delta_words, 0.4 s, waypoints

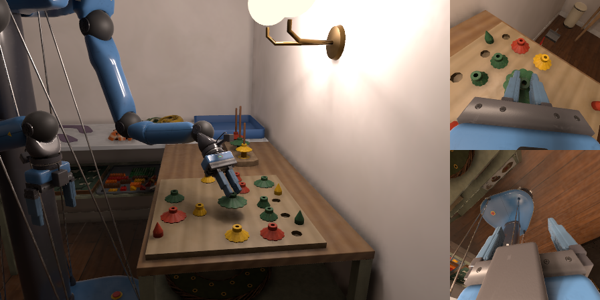R -439 386 721, 0 100 0, -31 0 -95, 94. L 25 381 842, 44 64 -63, -82 0 -57, 23. Base. Camera 1276, 0 29 96, 100 -1 0

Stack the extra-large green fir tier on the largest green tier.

R right 0 L right 12 up 62 away 139 ccw 13 close 23 B500500500
